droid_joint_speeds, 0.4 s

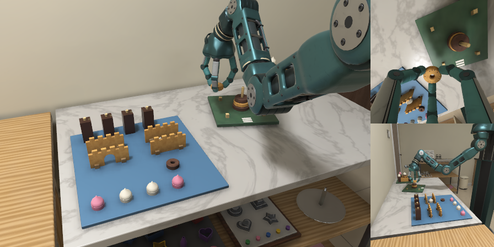R joints 27 45 83 22 -94 153, 588 -211 119, -1 1 -100, -99 -15 1, 34, tips 0 -24 152, 21 12 152, -23 13 153. Torso joints 550. Base. Camera -66 398 514, 69 -51 -52, -60 -80 0

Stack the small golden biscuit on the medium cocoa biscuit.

[0.32, 0.13, -0.28, -0.01, 0.14, -0.05, 0.87, 0.000, 0.000, 0.000, 0.000, 0.000, 0.000, 0.000, 0.000, 0.000, 0.000, 0.000, 0.000, 0.000]
